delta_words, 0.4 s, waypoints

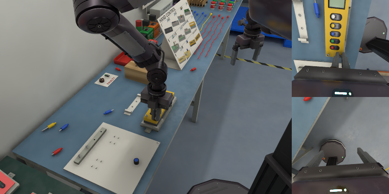R 445 558 956, 0 100 0, 94 0 33, 110. L 33 653 682, -1 100 0, 90 1 -43, 8. Base. Camera 1493, -1 63 78, 100 1 0

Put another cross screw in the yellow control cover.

R right 0 tipaway 0 L left 1 up 4 tipaway 0 open 14 B500500500
